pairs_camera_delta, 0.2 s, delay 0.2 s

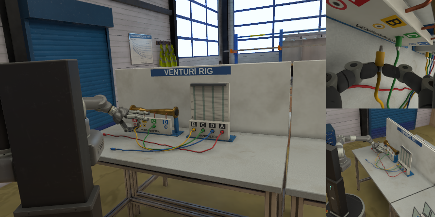R -157 115 1560, 82 53 23, 57 -70 -43, 6, tips 0 -17 160, 30 104 173, 0 12 161, -30 94 176. Base. Camera 479, -6 -98 -20

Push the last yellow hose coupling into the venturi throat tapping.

position x=+10 y=+5 z=+22 rotation rx=+0.2 ry=+3.2 rz=-2.3 grip=-6 thumb thumb_x=+0 thumb_y=+17 thumb_z=-11 index index_x=+0 index_y=+2 index_z=-1 middle middle_x=+0 middle_y=-24 middle_z=-16 ring ring_x=+0 ring_y=-3 ring_z=+1 | base forward=+0 left=+0 turn_left=+0.0
